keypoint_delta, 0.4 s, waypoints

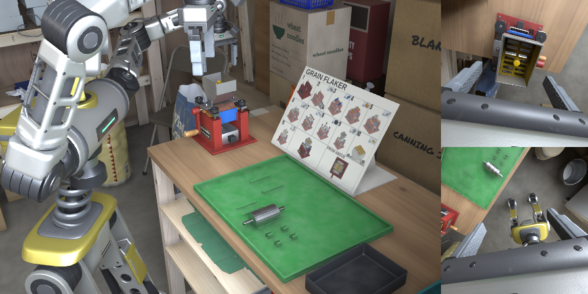R -50 311 968, 0 100 0, -18 0 -98, 110. L -30 528 1583, 0 100 0, -87 0 -50, 110. Base. Camera 817, -2 48 88, 100 5 0

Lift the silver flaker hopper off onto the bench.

L496567497499500500499499500 B500500500
